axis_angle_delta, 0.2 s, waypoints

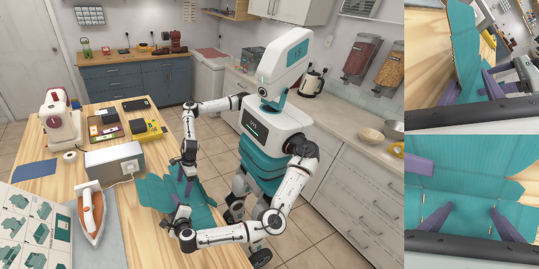R 494 -19 16, 16 0 -99, 2 -100 0, 100. L 579 75 54, -2 -93 -37, -49 -31 82, 50. Base. Camera 704 656 874, -33 -73 -59, -92 38 4

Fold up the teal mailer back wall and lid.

right position: -0.1 0.0 -1.4; rotation: 0.25 0.72 0.65 0.6; gripper: 10.0
left position: -1.9 -0.6 -0.3; rotation: -0.13 -0.75 -0.65 19.2; gripper: 1.6
base: 0.0 0.0 0.0
